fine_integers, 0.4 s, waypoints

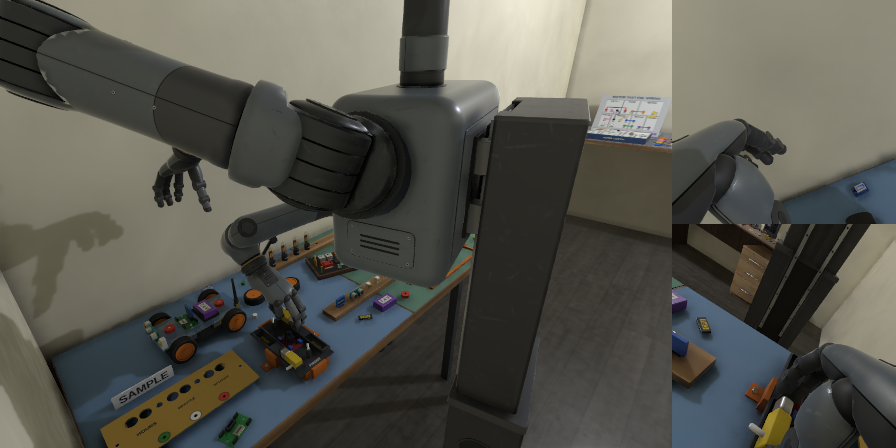R 354 -11 58, -7 -12 -99, -97 24 4, 55, tips 17 11 124, 27 82 125, 6 83 125, -13 42 57. L 588 28 327, 0 0 -100, -100 0 0, 96, tips 17 13 122, 29 -106 123, 6 -107 125, -18 -107 121. Base. Camera -131 533 632, 48 -77 -42, -86 -51 -4
35427,-1072,5839,18545,-23708,809,5539,1681,1088,12357,2679,8244,12477,560,8310,12458,-1346,4186,5676,58769,2829,32688,22220,-22209,-14,9600,1687,1263,12196,2906,-10597,12349,560,-10688,12460,-1799,-10703,12099,0,0,0

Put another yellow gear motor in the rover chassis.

35772,-1092,5600,19114,-24413,179,4068,1879,3510,12044,2592,7078,12385,560,6918,12233,-1323,4107,5720,58751,2834,32711,22220,-22209,-9,9600,1684,1263,12196,2906,-10596,12349,560,-10688,12460,-1799,-10703,12098,-2,0,-1
